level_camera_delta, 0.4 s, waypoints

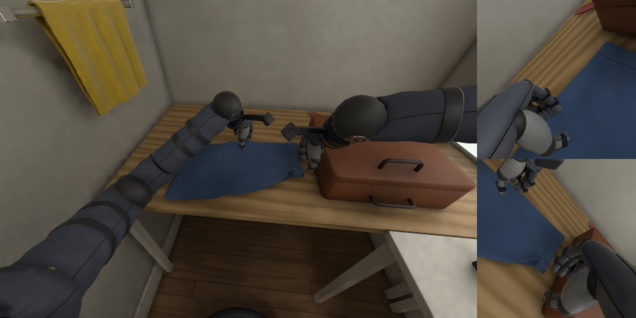R 193 344 356, 10 100 0, -2 0 100, 31, tips 15 23 124, 21 69 125, 4 70 125, -12 71 122, -28 73 109. L 23 392 504, 1 100 5, -33 5 -94, 31, tips 15 -24 125, 21 -70 125, 4 -70 126, -13 -70 122, -28 -73 109. Base. Head 6 43. Camera 1297, 0 68 73, 100 0 0

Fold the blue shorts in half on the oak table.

R500500501499499501499t500500499i500500500m500501499r500500500l500500500 L500500500500500500501t500500500i500500500m500500500r500499500l500500500 B599497462 E500503
